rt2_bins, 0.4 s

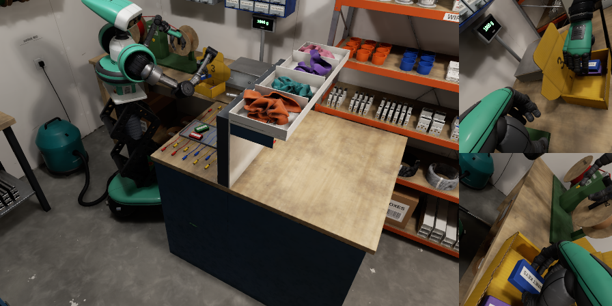R 509 -13 977, 17 3 -98, -26 97 -1, 35, tips 16 20 124, 21 71 126, 4 71 125, -13 66 121, -27 67 109. L 437 217 1100, 7 -2 -100, -91 41 -7, 35, tips 15 -22 124, 21 -71 126, 4 -72 125, -12 -72 121, -27 -74 109. Base. Camera -411 -1876 1982, 40 66 -63, 86 -51 1

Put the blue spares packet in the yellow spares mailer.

0 127 145 127 128 126 136 200 128 128 128 128 128 128 128 128 128 128 128 128 128 128 128 128 128 128 128 128 128 162 128 128 128 128 128 128 128 128 128 128 128 128 128 128 128 128 128 128
